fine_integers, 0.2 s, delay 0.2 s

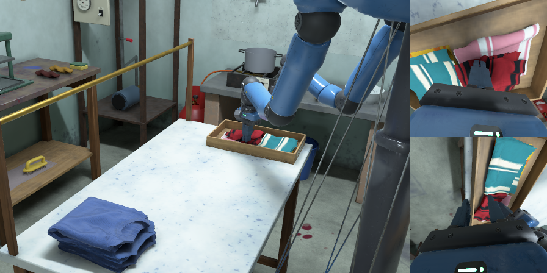R 516 -165 106, -5 29 -95, -69 68 24, 41. L 526 -19 29, 1 -2 -100, 100 9 1, 2. Base. Camera -674 1221 759, 70 -59 -39, -63 -77 5
51606,-16538,10622,-11490,28146,4502,4070,52576,-1907,2948,21082,23018,-95,201,0,0,0

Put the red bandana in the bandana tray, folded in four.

51632,-16544,10589,-11491,28150,4507,4070,52052,-1905,2547,21119,23068,-160,21,-3,-10,-4
